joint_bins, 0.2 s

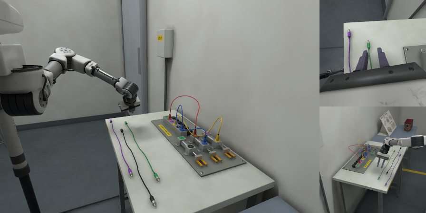R joints -77 109 107 120 -65 -89 36, 650 291 951, 9 64 -76, 98 8 18, 28. Torso joints 675. Base. Camera 430 -699 1335, 37 87 -33, 92 -38 1

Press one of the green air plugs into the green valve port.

137 126 143 122 131 124 144 64 128 128 128 128
